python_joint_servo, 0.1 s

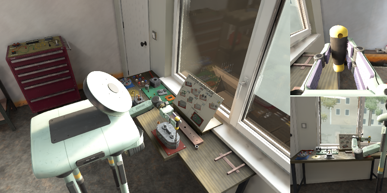R joints -99 70 76 119 21 73 66, 559 38 262, 6 -100 -3, -100 -6 0, 32. Torso joints 590. Base. Camera -6 -764 1209, 32 73 -60, 90 -43 -4
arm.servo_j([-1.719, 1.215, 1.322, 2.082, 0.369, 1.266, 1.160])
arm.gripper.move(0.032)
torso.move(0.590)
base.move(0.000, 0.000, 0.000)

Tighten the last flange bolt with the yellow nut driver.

arm.servo_j([-1.600, 1.225, 1.305, 1.972, 0.328, 1.413, 1.193])
arm.gripper.move(0.001)
